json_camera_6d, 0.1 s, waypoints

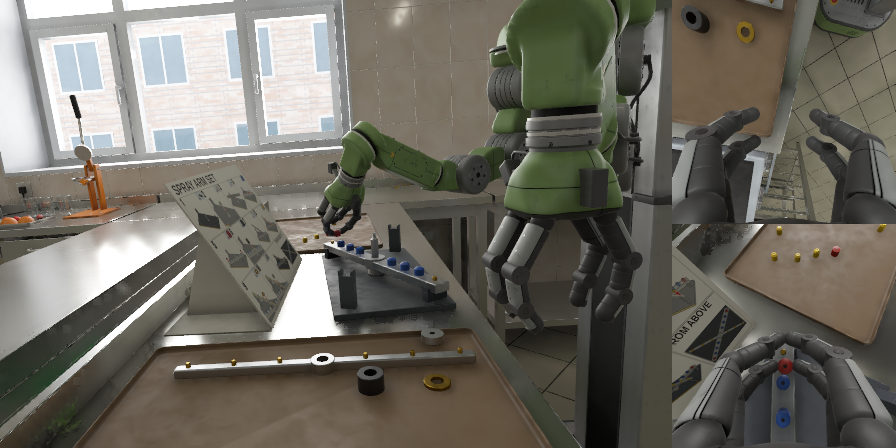R -6 3 1117, -25 69 67, 85 -17 49, 0, tips 18 -5 146, 18 8 146, -18 17 146, -18 -15 146. L 212 78 426, 7 98 20, 98 -10 14, 55, tips 19 36 146, 18 -35 146, -18 -36 146, -18 35 146. Base. Camera 327, -7 -98 -20
{"right": {"position": [-0.006, 0.003, 1.117], "rotation": [-0.456, -0.700, 0.550, 0.853, -0.167, 0.495], "gripper": 0.000, "thumb": [0.018, -0.005, 0.146], "index": [0.018, 0.008, 0.146], "middle": [-0.018, 0.017, 0.146], "ring": [-0.018, -0.015, 0.146]}, "left": {"position": [0.212, 0.078, 0.426], "rotation": [-0.160, -0.190, 0.969, 0.984, -0.105, 0.142], "gripper": 0.055, "thumb": [0.019, 0.036, 0.146], "index": [0.018, -0.035, 0.146], "middle": [-0.018, -0.036, 0.146], "ring": [-0.018, 0.035, 0.146]}, "base": [0.000, 0.000, 0.000]}

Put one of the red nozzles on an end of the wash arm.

{"right": {"position": [-0.010, 0.003, 1.121], "rotation": [-0.456, -0.700, 0.550, 0.852, -0.167, 0.495], "gripper": 0.000, "thumb": [0.018, -0.002, 0.145], "index": [0.018, 0.004, 0.145], "middle": [-0.018, 0.012, 0.145], "ring": [-0.018, -0.010, 0.144]}, "left": {"position": [0.213, 0.078, 0.426], "rotation": [-0.160, -0.190, 0.969, 0.984, -0.104, 0.142], "gripper": 0.055, "thumb": [0.019, 0.035, 0.146], "index": [0.018, -0.035, 0.146], "middle": [-0.018, -0.036, 0.146], "ring": [-0.018, 0.036, 0.146]}, "base": [0.000, 0.000, 0.000]}
